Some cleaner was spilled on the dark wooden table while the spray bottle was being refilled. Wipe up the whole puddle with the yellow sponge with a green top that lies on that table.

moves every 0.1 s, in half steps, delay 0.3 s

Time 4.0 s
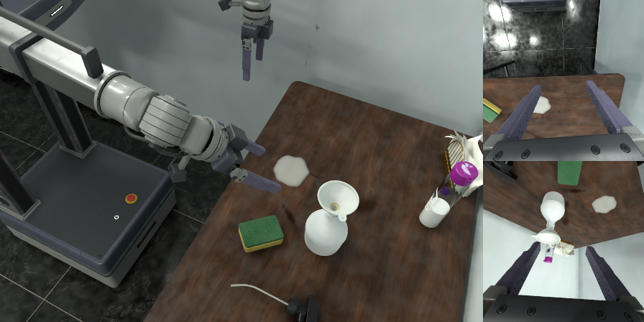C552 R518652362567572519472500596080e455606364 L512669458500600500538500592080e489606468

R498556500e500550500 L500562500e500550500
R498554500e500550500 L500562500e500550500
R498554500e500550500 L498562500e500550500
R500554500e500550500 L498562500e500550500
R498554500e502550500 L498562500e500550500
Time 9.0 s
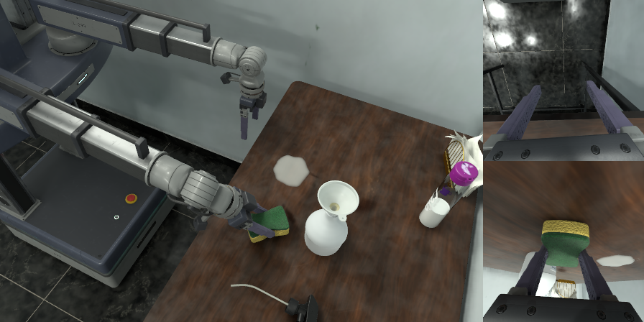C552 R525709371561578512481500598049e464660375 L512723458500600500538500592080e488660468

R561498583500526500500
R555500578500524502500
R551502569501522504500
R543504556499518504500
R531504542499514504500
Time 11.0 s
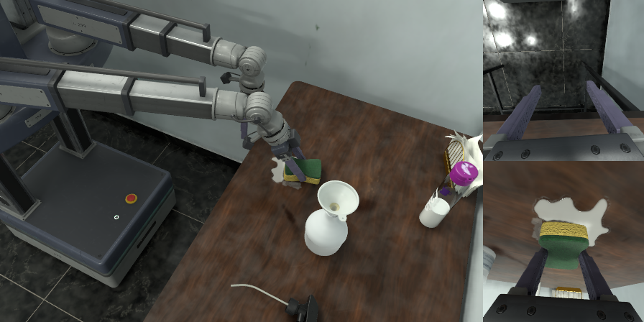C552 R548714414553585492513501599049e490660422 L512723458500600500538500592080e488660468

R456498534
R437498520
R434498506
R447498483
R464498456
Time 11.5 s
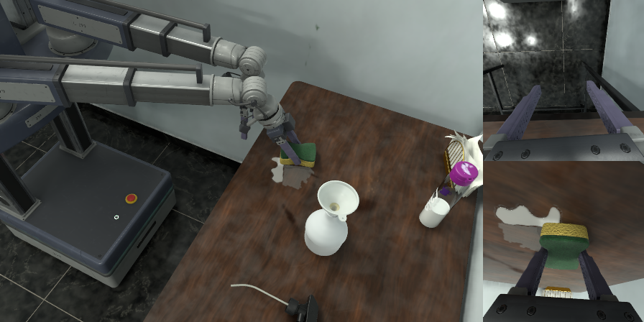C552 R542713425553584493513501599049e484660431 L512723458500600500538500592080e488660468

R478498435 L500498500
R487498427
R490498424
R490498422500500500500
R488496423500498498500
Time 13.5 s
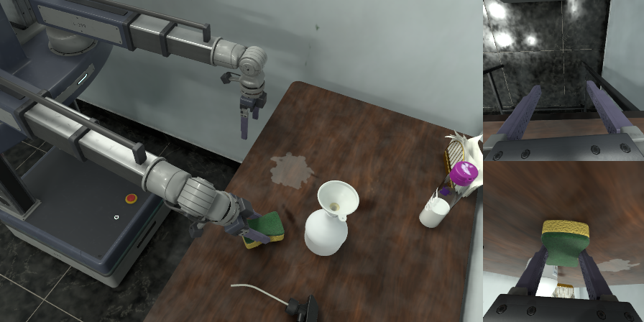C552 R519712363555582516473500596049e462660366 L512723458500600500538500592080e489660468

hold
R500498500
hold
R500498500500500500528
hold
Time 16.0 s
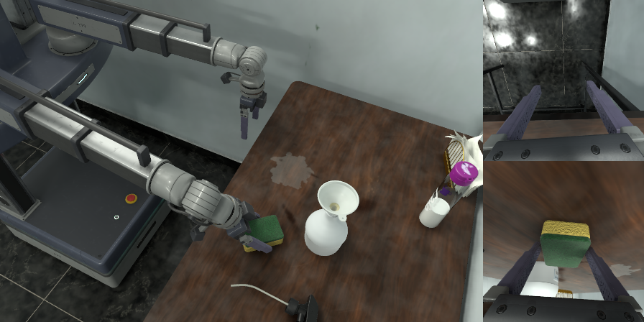C552 R518713363553583516472500596077e464660365 L512723458500600500538500592080e488660468

R500432500e492448500 L498432500e500448500
R498434500e492450500 L498434500e500450500
R498438500e496450501 L498436500e500450500
R498440500e498450500 L500436500e500450500
R500440500e498450500 L500434500e500450500
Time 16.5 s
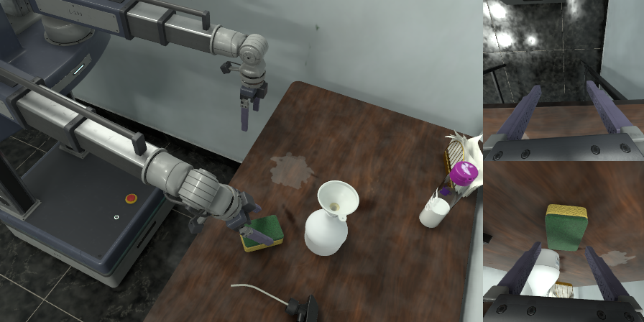C552 R518701363554582516472500596077e463649365 L512712458500600500538500592080e489649468

R500444500e502450502 L500438500e500450500
R500456500e507452503 L498450500e500452500
R498474502
hold
hold
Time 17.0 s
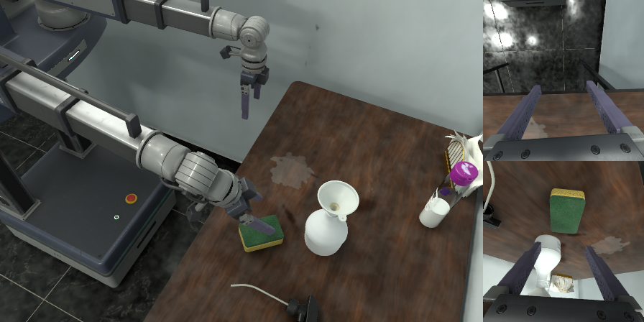C552 R519689362553583516472500596077e463637365 L512699458500600500538500592080e489637468

hold
hold
hold
hold
hold
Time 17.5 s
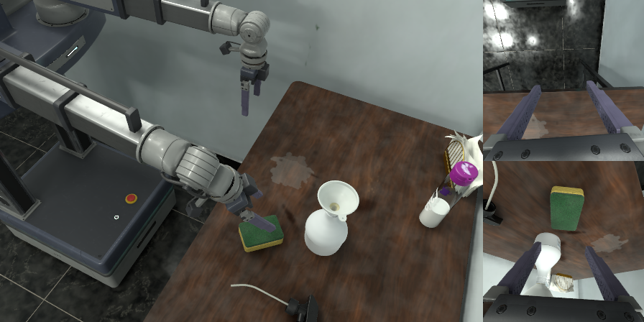C552 R518688363553583516472500596077e464636365 L512698458500600500538500592080e489636468

hold
hold
hold
hold
hold
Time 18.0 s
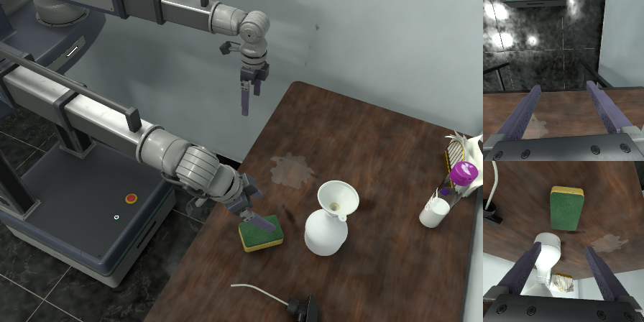C552 R518688363553583516472500596077e464636365 L512698458500600500538500592080e489636468

hold
hold
hold
hold
hold
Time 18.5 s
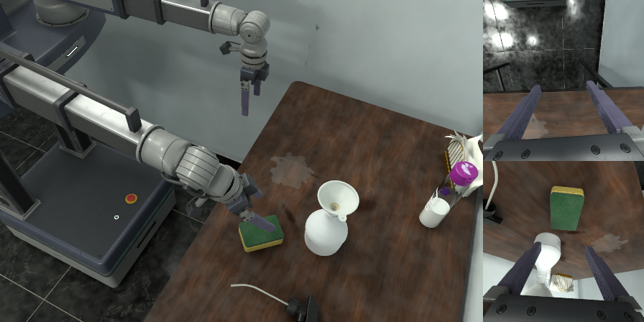C552 R518688363553583516472500596077e464636365 L512698458500600500538500592080e488636468

hold
hold
hold
hold
hold
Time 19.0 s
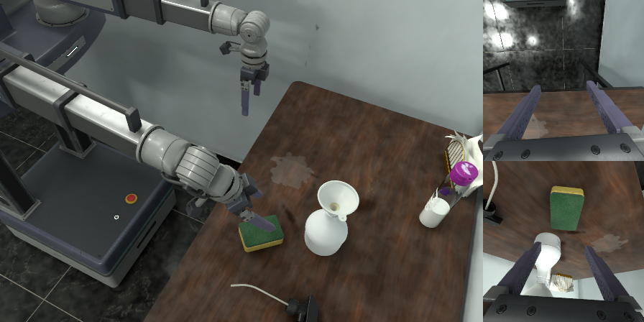C552 R518688363553583516472500596077e464636365 L512698458500600500538500592080e488636468

done
